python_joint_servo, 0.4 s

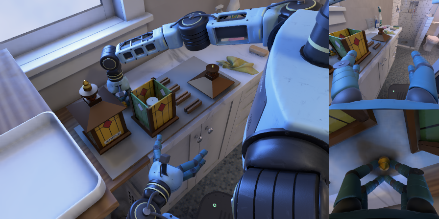R joints 76 10 -98 35 90 -73 -17, 609 -151 27, 0 0 -100, 72 69 0, 19, tips 19 -17 130, 19 18 130, -19 7 127, -19 -6 127. L joints -27 4 6 131 -97 96 -166, 274 55 151, -1 -97 -24, -100 1 0, 112, tips 19 66 131, 19 -66 131, -19 -66 131, -19 66 131. Torso joints 791. Base. Camera 152 367 700, 30 -59 -74, -92 -40 -6
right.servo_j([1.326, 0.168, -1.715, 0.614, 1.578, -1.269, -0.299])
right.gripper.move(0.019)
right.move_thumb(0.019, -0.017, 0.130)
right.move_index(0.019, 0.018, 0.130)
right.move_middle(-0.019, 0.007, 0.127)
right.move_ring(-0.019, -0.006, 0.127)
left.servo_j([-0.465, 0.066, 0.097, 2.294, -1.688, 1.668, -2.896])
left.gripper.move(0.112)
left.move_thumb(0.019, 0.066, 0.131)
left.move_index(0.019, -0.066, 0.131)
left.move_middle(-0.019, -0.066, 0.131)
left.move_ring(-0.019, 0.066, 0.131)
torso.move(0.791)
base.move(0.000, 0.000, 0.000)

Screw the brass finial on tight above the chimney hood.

right.servo_j([1.409, 0.343, -1.706, 0.887, 1.568, -1.329, -0.328])
right.gripper.move(0.004)
right.move_thumb(0.019, -0.007, 0.127)
right.move_index(0.019, 0.001, 0.124)
right.move_middle(-0.019, 0.003, 0.125)
right.move_ring(-0.019, -0.002, 0.125)
left.servo_j([-0.466, 0.066, 0.096, 2.296, -1.689, 1.667, -2.895])
